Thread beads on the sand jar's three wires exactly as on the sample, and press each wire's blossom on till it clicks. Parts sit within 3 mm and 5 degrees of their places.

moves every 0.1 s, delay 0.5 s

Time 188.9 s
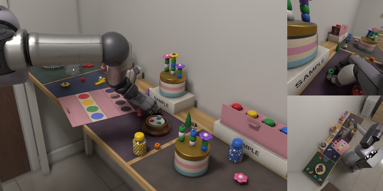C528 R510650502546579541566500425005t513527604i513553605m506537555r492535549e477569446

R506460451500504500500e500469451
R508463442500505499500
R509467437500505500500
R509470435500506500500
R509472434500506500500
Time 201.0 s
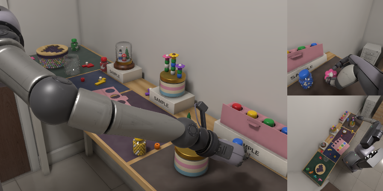C528 R558626413539569561584501445015t513520604i513557605m506537553r492536547e454569375

R432489531500523500500
R436497529500519500500
R443504526499516500500
R458512520499511500500
R473519513499507501500
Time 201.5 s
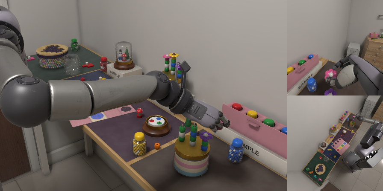C528 R545606419556569547564500423014t513520604i514557605m506537553r492536547e447567369

R486521507
R494518504
R497513502
hold
hold
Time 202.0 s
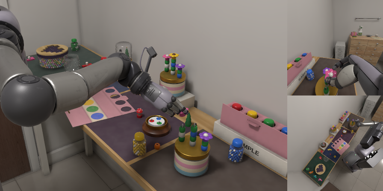C528 R522604428567568531543499410014t513520604i514557605m506537553r492536547e448566370

hold
hold
hold
hold
hold
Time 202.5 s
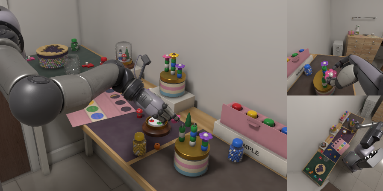C528 R518611429567569529540499408014t513520604i514557605m506537553r492536547e450567372

hold
hold
R500500501
hold
hold
Rt503518495
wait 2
R508500503505500505500
R516501504510500509500
R520500505512499511500
R519500505512499511500
